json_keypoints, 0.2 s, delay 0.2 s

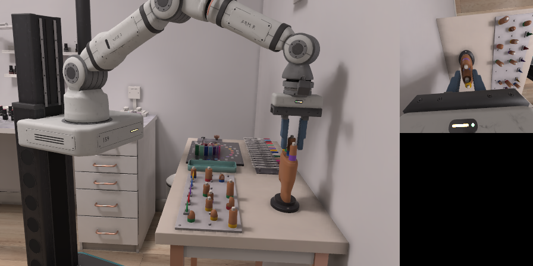R 756 -64 160, -1 0 -100, -93 -36 1, 28. Base. Camera 872 -884 361, -39 89 -22, 91 41 3
{"arm": {"points": [756.7, -64.3, 280.0, 777.9, -55.7, 159.8, 733.6, -73.0, 160.1]}, "base": [0.0, 0.0, 0.000]}

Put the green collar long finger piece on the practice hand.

{"arm": {"points": [756.7, -64.2, 295.5, 777.9, -55.6, 175.3, 733.6, -72.9, 175.7]}}
